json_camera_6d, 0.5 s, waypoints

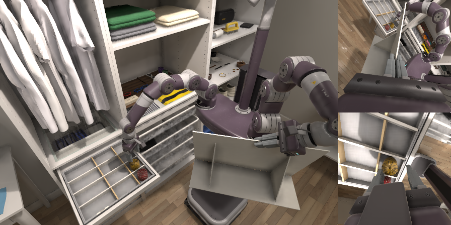R -200 238 1103, 3 78 63, 39 -58 71, 64. L 301 100 652, -61 26 75, 16 -88 44, 7. Base. Camera 959, -4 -78 -63
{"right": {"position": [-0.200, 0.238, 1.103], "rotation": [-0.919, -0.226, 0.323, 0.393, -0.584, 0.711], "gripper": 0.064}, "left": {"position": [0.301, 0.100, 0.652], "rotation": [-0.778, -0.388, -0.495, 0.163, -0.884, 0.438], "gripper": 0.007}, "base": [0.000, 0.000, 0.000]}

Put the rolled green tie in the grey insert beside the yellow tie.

{"right": {"position": [-0.115, 0.092, 1.225], "rotation": [-0.697, -0.439, 0.567, 0.716, -0.458, 0.527], "gripper": 0.074}, "left": {"position": [0.301, 0.099, 0.652], "rotation": [-0.776, -0.388, -0.497, 0.163, -0.885, 0.436], "gripper": 0.000}, "base": [0.000, 0.000, 0.000]}
